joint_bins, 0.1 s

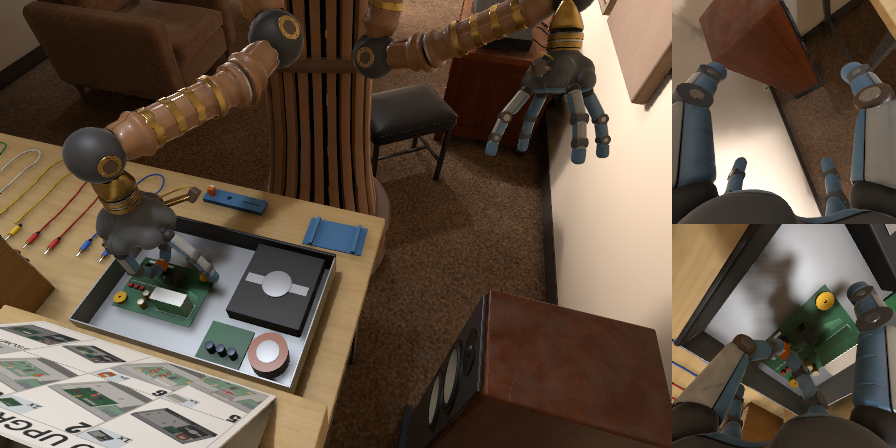R joints -44 43 81 87 -42 -93 -22, 684 -283 73, 0 0 -100, 96 -27 0, 8, tips 0 -13 178, 116 0 177, 0 14 178, -116 0 177. L joints -52 19 107 133 12 -108 36, 503 489 228, 58 -1 -82, 0 -100 0, 195, tips 0 110 179, 110 0 179, 0 -110 179, -110 0 179. Torso joints 505. Base. Camera 1125 76 753, -63 -1 -78, -2 100 0

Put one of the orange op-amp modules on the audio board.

127 127 128 129 129 129 128 0 128 128 128 128 128 128 128 128 128 128 128 128 128 128 128 128 128 128 128 255 128 128 128 128 128 128 128 128 128 128 128 128 128 128 128 128
